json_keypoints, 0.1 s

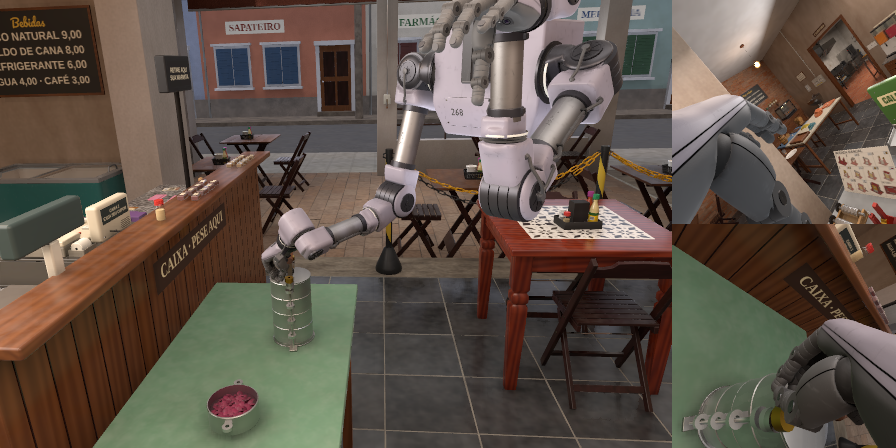R 407 -405 1024, -29 -8 -95, 27 -96 0, 0, tips 16 49 119, 21 56 124, 5 51 121, -12 43 56, -28 40 51. L 566 291 1588, 57 5 -82, -82 -2 -57, 96, tips 15 12 123, 26 -105 124, 5 -106 125, -16 -106 122, -40 -102 103. Base. Camera 1082 677 1601, -60 -74 -31, -77 64 -3
{"right": {"points": [442.4, -396.0, 1137.8, 404.3, -395.9, 1023.6, 409.7, -415.1, 1023.5], "thumb": [16.4, 48.6, 119.1], "index": [21.3, 56.2, 123.8], "middle": [5.0, 51.4, 120.7], "ring": [-11.8, 42.8, 55.6], "little": [-27.7, 39.9, 50.6]}, "left": {"points": [498.0, 285.1, 1687.0, 518.3, 289.7, 1555.3, 613.7, 291.6, 1621.2], "thumb": [15.0, 12.0, 123.1], "index": [25.9, -105.4, 124.4], "middle": [5.0, -106.2, 125.3], "ring": [-16.1, -106.4, 121.7], "little": [-39.7, -102.0, 103.2]}, "base": [0.0, 0.0, 0.000]}

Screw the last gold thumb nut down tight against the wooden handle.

{"right": {"points": [443.8, -401.0, 1136.7, 405.1, -392.2, 1022.7, 408.4, -417.2, 1022.4], "thumb": [15.4, 39.6, 124.1], "index": [21.3, 57.2, 124.8], "middle": [5.0, 59.8, 124.8], "ring": [-11.8, 39.8, 66.6], "little": [-26.7, 37.9, 59.6]}, "left": {"points": [497.8, 285.2, 1687.2, 517.8, 289.9, 1555.5, 613.4, 291.7, 1621.2]}, "base": [0.0, 0.1, 0.000]}
